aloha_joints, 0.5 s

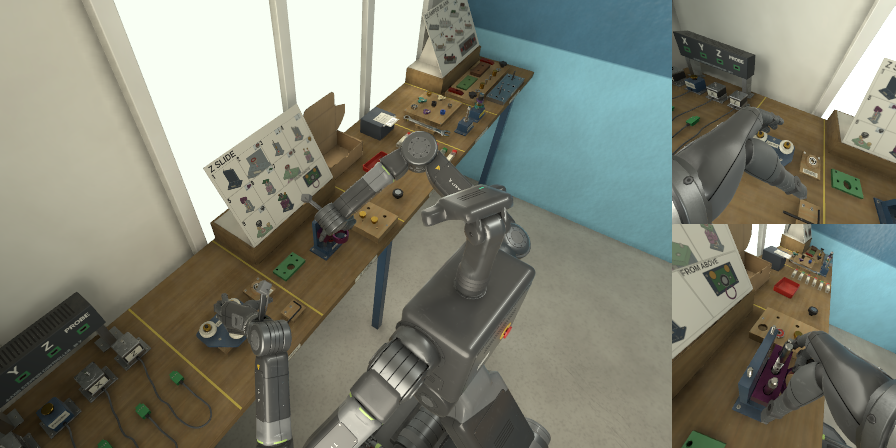R joints 115 9 -122 94 -95 93 -10, 514 -96 104, 32 4 -95, 11 -99 0, 72, tips 15 -12 123, 15 106 123, 7 44 74, -10 40 66, -21 40 59. L joints 12 61 13 137 52 -76 95, 441 303 214, 49 -59 -64, -77 -64 0, 96, tips 15 12 123, 21 -106 124, 4 -106 125, -13 -107 122, -28 -104 102. Torso joints 283. Base. Camera -135 555 1145, 47 -48 -74, -73 -68 -2
[0.203, 1.071, 0.231, 2.386, 0.902, -1.324, 1.651, 1.00, 0.015, 0.012, 0.123, 0.021, -0.106, 0.124, 0.004, -0.106, 0.125, -0.013, -0.107, 0.122, -0.028, -0.104, 0.102, 2.014, 0.157, -2.128, 1.646, -1.661, 1.618, -0.177, 0.75, 0.015, -0.012, 0.123, 0.015, 0.106, 0.123, 0.007, 0.044, 0.074, -0.010, 0.040, 0.066, -0.021, 0.040, 0.059, 0.283, 0.000, 0.000, 0.000]

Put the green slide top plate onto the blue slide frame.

[0.202, 1.071, 0.232, 2.387, 0.902, -1.324, 1.651, 1.00, 0.015, 0.012, 0.123, 0.021, -0.106, 0.124, 0.004, -0.106, 0.125, -0.013, -0.107, 0.122, -0.028, -0.104, 0.102, 2.086, 0.203, -2.087, 1.815, -1.608, 1.670, -0.087, 0.75, 0.015, -0.013, 0.123, 0.015, 0.106, 0.123, 0.007, 0.043, 0.073, -0.010, 0.040, 0.066, -0.021, 0.040, 0.059, 0.283, 0.000, 0.000, 0.000]
